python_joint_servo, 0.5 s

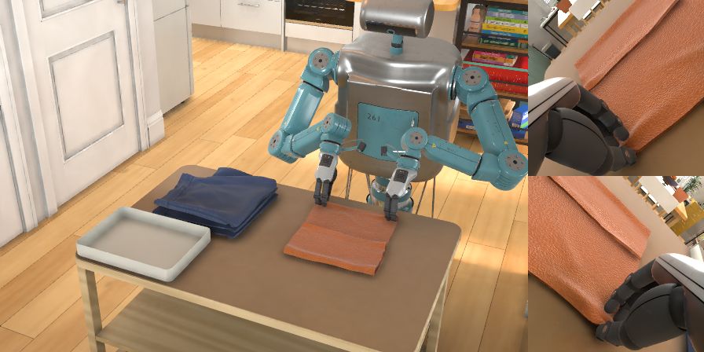R joints 44 17 -46 125 5 -107 50, 486 -85 816, 4 0 -100, 100 -1 4, 11, tips 15 37 125, 21 66 125, 4 61 125. L joints 62 36 -64 128 24 -97 71, 488 120 816, 4 0 -100, -100 1 -4, 7, tips 15 -37 125, 21 -61 125, 4 -57 125. Torso joints 198. Base. Camera 2146 481 1829, -80 -37 -47, -42 91 0
right.servo_j([0.770, 0.288, -0.805, 2.178, 0.092, -1.875, 0.872])
right.gripper.move(0.011)
right.move_thumb(0.015, 0.037, 0.125)
right.move_index(0.021, 0.066, 0.125)
right.move_middle(0.004, 0.061, 0.125)
left.servo_j([1.085, 0.628, -1.126, 2.231, 0.422, -1.700, 1.237])
left.gripper.move(0.007)
left.move_thumb(0.015, -0.037, 0.125)
left.move_index(0.021, -0.061, 0.125)
left.move_middle(0.004, -0.057, 0.125)
torso.move(0.198)
base.move(0.000, 0.000, 0.000)

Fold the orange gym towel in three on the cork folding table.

right.servo_j([0.767, 0.288, -0.805, 2.170, 0.096, -1.871, 0.872])
right.gripper.move(0.003)
right.move_thumb(0.015, 0.047, 0.124)
right.move_index(0.021, 0.067, 0.125)
right.move_middle(0.004, 0.062, 0.125)
left.servo_j([1.081, 0.628, -1.128, 2.224, 0.424, -1.695, 1.236])
left.gripper.move(0.000)
left.move_thumb(0.016, -0.049, 0.122)
left.move_index(0.021, -0.057, 0.124)
left.move_middle(0.004, -0.054, 0.125)
